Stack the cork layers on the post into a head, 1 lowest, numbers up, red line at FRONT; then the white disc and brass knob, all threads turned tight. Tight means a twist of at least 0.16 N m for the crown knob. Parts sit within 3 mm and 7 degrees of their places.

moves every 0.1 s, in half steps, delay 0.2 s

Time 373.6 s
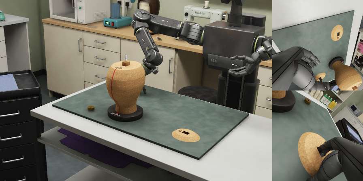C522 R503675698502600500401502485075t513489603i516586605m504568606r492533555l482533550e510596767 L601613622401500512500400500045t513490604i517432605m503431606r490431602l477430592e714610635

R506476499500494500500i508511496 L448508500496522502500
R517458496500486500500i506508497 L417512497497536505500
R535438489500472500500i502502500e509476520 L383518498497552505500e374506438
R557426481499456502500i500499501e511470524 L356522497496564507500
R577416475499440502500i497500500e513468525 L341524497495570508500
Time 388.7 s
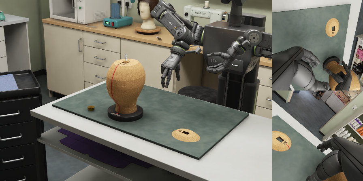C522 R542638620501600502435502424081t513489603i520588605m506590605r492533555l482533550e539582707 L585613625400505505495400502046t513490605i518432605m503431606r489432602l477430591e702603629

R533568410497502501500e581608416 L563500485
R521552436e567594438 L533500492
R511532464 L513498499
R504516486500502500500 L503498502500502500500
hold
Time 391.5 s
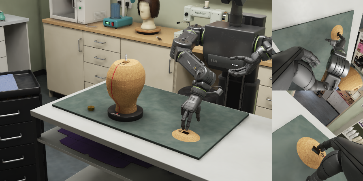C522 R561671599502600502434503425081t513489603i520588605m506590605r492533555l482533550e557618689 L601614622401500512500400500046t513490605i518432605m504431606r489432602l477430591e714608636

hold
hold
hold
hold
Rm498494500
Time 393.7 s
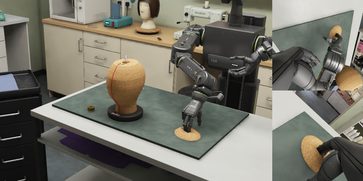C522 R562673599501600502435502424074t513489603i519584606m503568605r492533555l482533550e555620690 L601614621401500512500400500046t513490605i518432605m504431606r489432602l477430591e714608636

R480414577497448501500 L483532478496524502500
R472404598497434501500m500493499e369446597 L457552471495538504500
R469400613497422501500i503509497 L429568467495550504500e411518449
R469398622497416501500m500493499 L394576474496560507500e368522436
R468400624497416501500e398468629 L371580483495564508500
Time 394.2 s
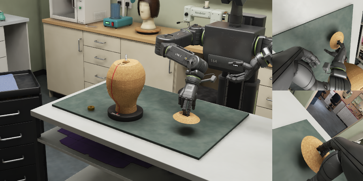C522 R557655616500600499469499405073t513489603i519583606m504567605r492533555l482533550e532611705 L594622616406499535502400502046t513490605i518432605m504431606r489432602l477430591e707611631

R470408616496422500500i503507497 L363578492496564510500
R474418602496432500500 L369570498497558508500
R480436577497446498500 L393556501497546508500
R488456554498462499500 L421540502499532506500
R494474532 L453524504498518503500
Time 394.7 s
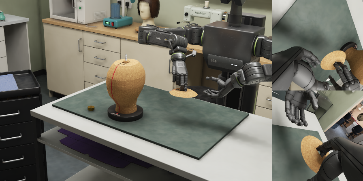C522 R551640634500600497514497401073t513489603i519582607m504567605r492533555l482533550e516606727 L571636615426495567508400502046t513490605i518432605m504431606r489432602l477430591e674617621

hold
hold
hold
R501498503 L501498503500500500500
hold
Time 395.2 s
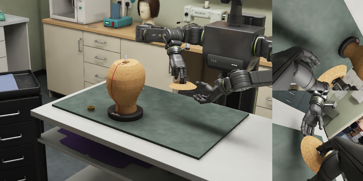C522 R551637638501600497523496403073t513489603i519582607m504567605r492533555l482533550e515606730 L566639615432495573509400502046t513490605i518432605m504431606r489432602l477430591e665619621

Ri503508498
hold
L502498501
R502500501i503507498 L503498499
hold
hold
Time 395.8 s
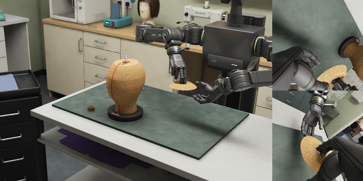C522 R550637638501600497523496403073t513489603i520582606m504567605r492533555l482533550e515606730 L566639615432495573509400501046t513490605i518432605m504431606r489432602l477430591e665619621

Rm499494499
Ri503507498
hold
Ri504506498
L499498506t500495500i500505500m500505500r500505500l500506500
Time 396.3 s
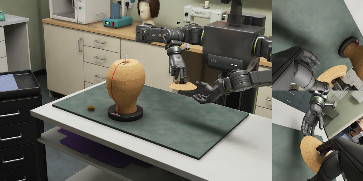C522 R551637638501600497523496403073t513489603i520582606m504567605r492533555l482533550e515606730 L566639615432495573509400501046t513490605i518432605m504431606r489432602l477430591e665619621

Rm499494499 L493498512
Ri503507498 L481498523497500501500i500505500m500506500r500505500l500506500
L472498534t500495500i500505500m500506500r500505500l500506500
Rm499495499 L466498540t500495500i500505500m500506500r500505500l500506500
L467498538t500494500i500505500m500506500r500505500l500506500
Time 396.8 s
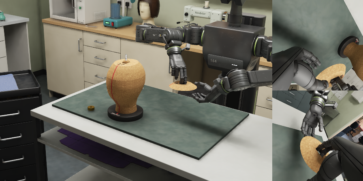C522 R551637638501600497523496403073t513489603i521582606m504567605r492533555l482533550e515606730 L563639617432495573510400502035t513485605i518437605m504438606r489437602l477437591e664619621

L474496531t500494500i500505500m500506500r500505500l500505500
R502498501 L485496521t500494500i500505500m500506500r500505500l500505500
Lt500494500i500506500m500506500r500505500l500505500
L499498506t500494500i500506500m500506500r500506500l500505500
Lt500493500i500506500m500506500r500506500l500505500
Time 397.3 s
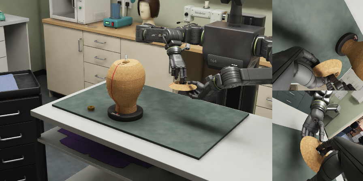C522 R551637638501600497523496403073t513489603i521582606m504568605r492533555l482533550e515606730 L558638623432495573510401503016t513476605i518446606m504448606r489446602l477446591e661619621

Lt500493500i500506500m500506500r500506500l500505500
Lt500495499i500501499m500501499r500506500l500505500
Lt500493497i500504498m500503498r500506500l500505500
Lt501488495i500506497m500504497
Lt501484494i499509497m500506498r501503499
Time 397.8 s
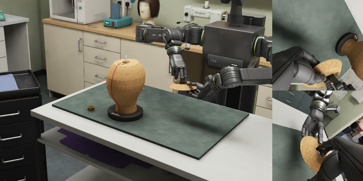C522 R551637638501600496523496403073t513489603i521582606m504568605r492533555l482533550e515606730 L558638623432495573510401503010t513472605i518449606m503450606r489453603l476453592e661619621

Lm500505498r501504498
hold
hold
R504500509500510500500i501503499m499497500 Lr501503499
R507500516500520500500i501500500m500499500
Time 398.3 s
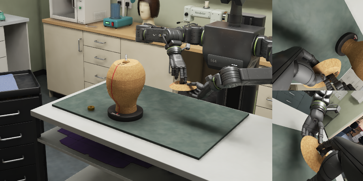C522 R551637638501600496522496403073t513489603i521582606m504568605r492533555l482533550e515606730 L558638623432495573510401503008t513471605i517450605m503451605r489454603l477455591e661619621

R508500524500530500500t500499500i500501500m500501500
R509498527500532500500t500498500i500501500m500501500
R508498521500526500500t500497499i500502499m500500499
R505500515502518501500t500497499m499498499
R502500508t500498499i500503499m499506499
